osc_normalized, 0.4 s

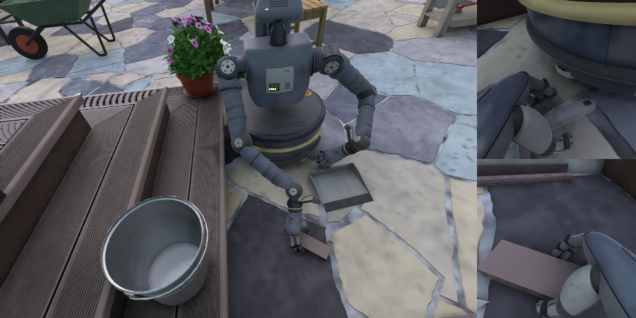R 666 24 18, 30 38 -87, 80 -60 1, 72, tips 15 4 125, 24 89 125, 7 92 125, -10 41 63, -22 40 56. L 234 238 49, -42 -6 -91, -15 99 0, 46, tips 15 -16 124, 21 -77 125, 4 -78 125, -12 -78 122, -27 -80 109. Camera 1134 -191 1044, -69 -3 -72, 5 99 -9

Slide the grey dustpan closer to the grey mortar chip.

[0.018, 0.027, -0.002, -0.049, 0.041, -0.008, -0.48, 0.000, 0.000, 0.000, 0.000, 0.000, 0.000, -0.005, -0.007, 0.006, 0.000, -0.001, 0.007, -0.002, 0.000, 0.010, 0.000, 0.000, 0.000, 0.000, 0.000, 0.000, 0.05, 0.000, 0.000, 0.000, 0.000, 0.000, 0.000, 0.000, 0.000, 0.000, 0.000, 0.000, 0.000, 0.000, 0.000, 0.000]
